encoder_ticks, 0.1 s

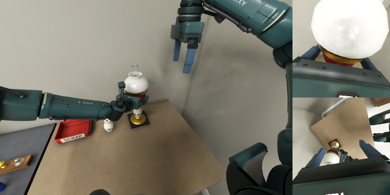R joints 124 52 -90 92 -67 115 -27, 425 -285 406, 0 0 -100, -95 30 0, 110. L joints 101 0 -124 85 2 -37 -60, 585 -159 191, 73 -61 -30, -64 -77 0, 110. Torso joints 339. Base. Camera 111 -32 533, 75 -29 -59, -36 -93 0
3455,2639,1023,3089,1287,3359,1735,110,3192,2049,636,3017,2065,1629,1371,110,339,0,0,2048

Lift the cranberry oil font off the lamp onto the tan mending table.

3455,2639,1023,3090,1287,3359,1735,110,3192,2049,636,3017,2065,1629,1371,90,339,0,0,2048
